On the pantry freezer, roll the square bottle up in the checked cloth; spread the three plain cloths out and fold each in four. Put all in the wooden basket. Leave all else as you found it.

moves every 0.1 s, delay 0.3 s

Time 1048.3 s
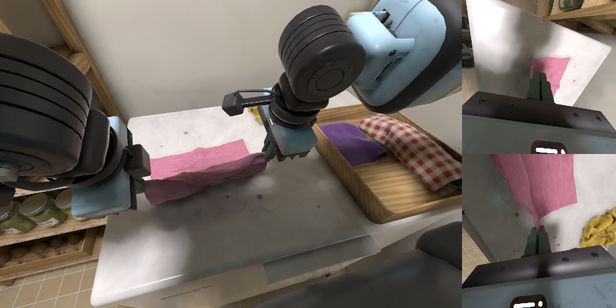C548 R520573314494597522474477594002e601520305 L461570293491594532475467591002e392511256

R505514481493500498500e500504501 L505518481496500499500
R504514482493500498500e500503501 L505518482495500499500
R504514484494500498500 L505518483495500498500
R504515485493500498500 L505519484496500499500
R504516487493500499500 L504519485497500499500
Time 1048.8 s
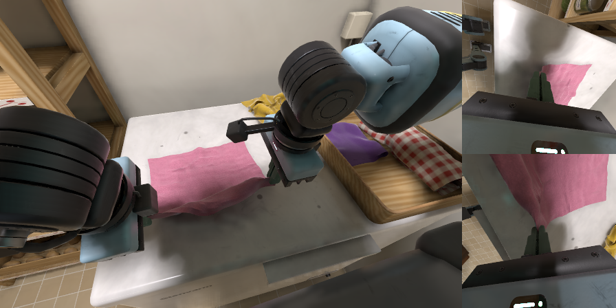C548 R523580304497599512474488596002e602523306 L464578283493596526474473593002e393514258

R502518494496500499500 L503519489
R500518500 L502518493
R499514503 L501513496
R499510504 L500508498
hold
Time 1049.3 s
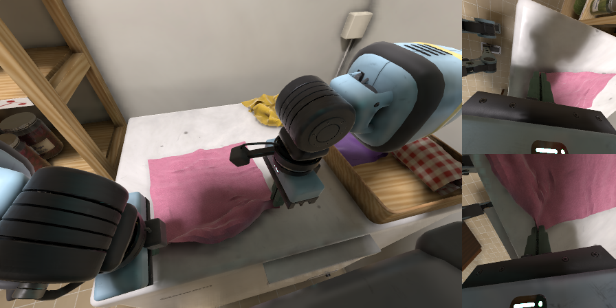C548 R525588296500600500473500596002e602528307 L466589274495598519473481594002e394520261

R500502501 L500501500
hold
R500500500
L500501500499500500500
R497502499 L498502499498501500500
